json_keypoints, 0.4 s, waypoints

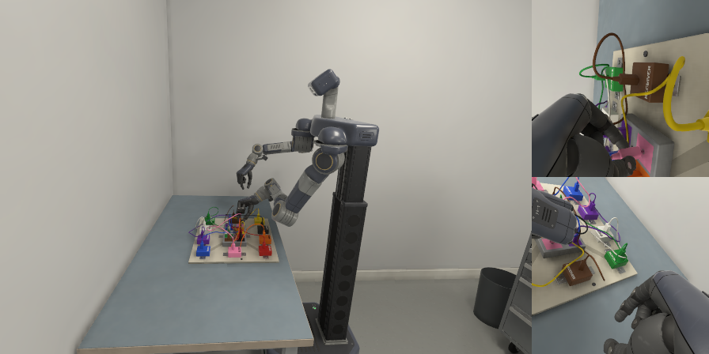R 363 -369 965, -8 12 -99, 82 57 0, 11, tips 15 29 124, 15 66 125, 6 43 74, -10 40 66, -22 39 60. L 393 -125 866, 32 53 -79, -86 51 -1, 1, tips 16 -35 124, 16 -57 125, 7 -45 63, -10 -43 56, -22 -42 51. Base. Camera 442 1238 1485, -12 -96 -27, -99 11 5
{"right": {"points": [372.7, -382.6, 1083.5, 350.7, -377.5, 964.6, 376.2, -359.6, 964.8], "thumb": [14.6, 28.5, 124.1], "index": [15.1, 66.0, 125.4], "middle": [6.2, 43.3, 74.0], "ring": [-10.2, 40.4, 66.3], "little": [-21.8, 38.9, 59.6]}, "left": {"points": [354.8, -188.6, 959.8, 384.3, -119.9, 865.4, 402.7, -130.6, 865.7], "thumb": [15.8, -34.8, 124.5], "index": [15.9, -57.2, 125.3], "middle": [6.7, -45.0, 63.4], "ring": [-10.3, -43.3, 56.1], "little": [-21.7, -41.7, 51.3]}, "base": [0.0, 0.0, 0.000]}

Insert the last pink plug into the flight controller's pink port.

{"right": {"points": [373.0, -382.7, 1083.3, 351.1, -377.6, 964.4, 376.6, -359.6, 964.6], "thumb": [14.7, 28.4, 124.2], "index": [15.1, 66.2, 125.4], "middle": [6.5, 43.4, 74.2], "ring": [-10.3, 40.6, 66.0], "little": [-21.5, 38.8, 59.5]}, "left": {"points": [355.0, -188.5, 956.4, 384.9, -120.2, 861.9, 402.1, -130.3, 862.2], "thumb": [17.1, -49.3, 119.7], "index": [18.0, -42.4, 119.9], "middle": [6.7, -45.0, 62.4], "ring": [-10.4, -43.5, 55.7], "little": [-21.3, -41.7, 51.6]}, "base": [0.0, -0.1, 0.000]}
